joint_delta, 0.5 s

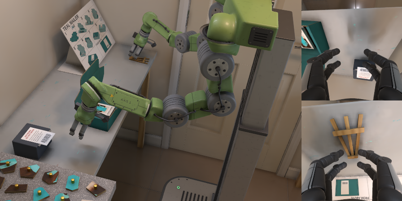R joints 39 18 35 42 40 -95 -99, 563 -525 33, 32 -1 -95, 4 100 0, 33, tips 18 -26 145, 18 23 144, -18 22 145, -18 -21 145. L joints 15 -17 70 58 53 -118 -64, 551 267 125, 30 -15 -94, 5 99 -14, 59, tips 19 37 147, 18 -38 147, -18 -37 147, -18 38 146. Torso joints 731. Base. Camera 63 1290 1135, 16 -78 -61, -96 -26 7

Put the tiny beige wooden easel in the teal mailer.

R488540543440503333565524t501490501i500513502m500514501r500486501 L500500500500500500500501t500499500i500501500m500500501r500500500 B500500500
